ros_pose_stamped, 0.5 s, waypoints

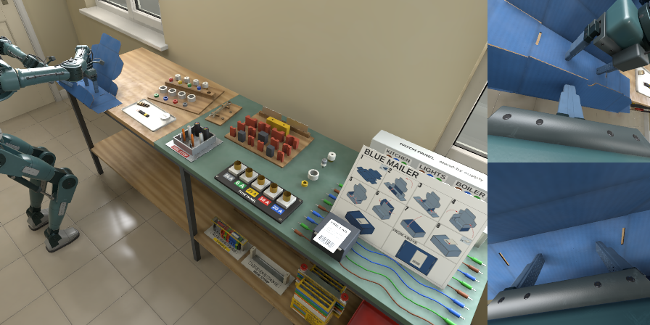R 511 -9 835, -8 0 -100, -1 -100 0, 99. L 422 48 865, 60 -33 -73, -2 -92 39, 0. Base. Camera -190 -1788 1810, 56 49 -67, 67 -75 1
right_pose: {position: {x: 0.5108, y: -0.0092, z: 0.8354}, orientation: {x: -0.999, y: 0.005, z: 0.039, w: 0.000}}
right_gripper: {position: 0.0989}
left_pose: {position: {x: 0.4216, y: 0.0482, z: 0.8650}, orientation: {x: 0.929, y: 0.053, z: 0.311, w: 0.193}}
left_gripper: {position: 0.0000}
base: {forward: 0.0000, left: 0.0000, turn_left: 0.000}

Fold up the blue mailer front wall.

right_pose: {position: {x: 0.5082, y: -0.0110, z: 0.8218}, orientation: {x: -0.999, y: 0.003, z: 0.045, w: -0.001}}
right_gripper: {position: 0.0995}
left_pose: {position: {x: 0.3672, y: 0.0518, z: 0.8648}, orientation: {x: 0.966, y: 0.024, z: 0.160, w: 0.202}}
base: {forward: 0.0002, left: -0.0006, turn_left: -0.001}
